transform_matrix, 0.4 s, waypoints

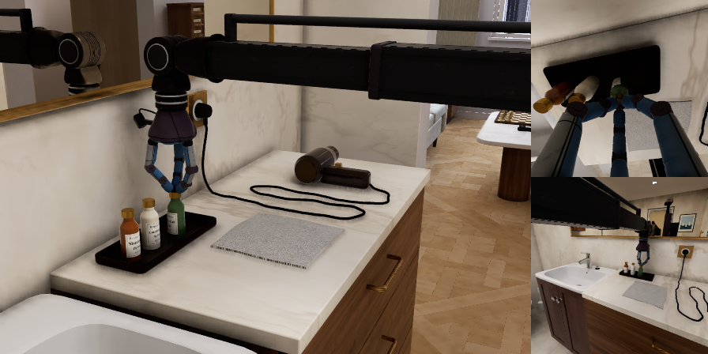R 4 -974 111, 1 0 -100, -76 65 -1, 9, tips 0 -11 145, 12 5 145, -12 7 145. Camera 922 -338 476, -86 -41 -30, -43 90 0
matrix: -0.652 -0.758 0.008 0.004 -0.758 0.652 -0.003 -0.974 -0.003 -0.008 -1.000 0.111; gripper: 0.009; thumb: 0.000 -0.011 0.145; index: 0.012 0.005 0.145; middle: -0.012 0.007 0.145

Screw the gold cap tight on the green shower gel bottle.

matrix: -0.653 -0.758 0.006 0.003 -0.758 0.653 -0.002 -0.976 -0.003 -0.006 -1.000 0.123; gripper: 0.013; thumb: 0.000 -0.014 0.147; index: 0.013 0.007 0.146; middle: -0.013 0.008 0.146
